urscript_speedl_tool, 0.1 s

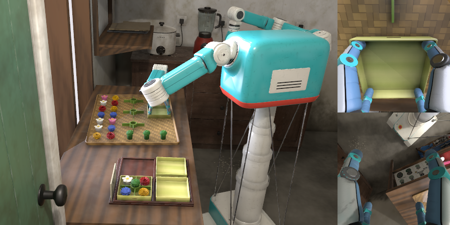R 363 512 1851, 0 100 0, -94 0 -33, 126, tips 0 -73 123, 72 0 123, 0 72 123, -72 0 123. L -12 770 1639, 0 100 2, -77 -1 64, 121, tips 0 67 124, 67 0 124, 0 -67 123, -67 0 123. Base. Camera 792, 2 43 90, 100 -5 0

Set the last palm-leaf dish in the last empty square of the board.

speedl(in_tool([0.000, 0.000, 0.000, 0.00, 0.00, 0.00]), a=5) # right
rq_move(0) # right
set_thumb([0.000, 0.000, 0.000]) # right
set_index([0.000, 0.000, 0.000]) # right
set_middle([0.000, 0.000, 0.000]) # right
set_ring([0.000, 0.000, 0.000]) # right
speedl(in_tool([0.002, -0.003, -0.025, 0.00, 0.00, 0.00]), a=5) # left
rq_move(4) # left
set_thumb([0.000, 0.000, 0.000]) # left
set_index([0.000, 0.000, 0.000]) # left
set_middle([0.000, 0.000, 0.000]) # left
set_ring([0.000, 0.000, 0.000]) # left
set_base([0.000, 0.000, 0.00])
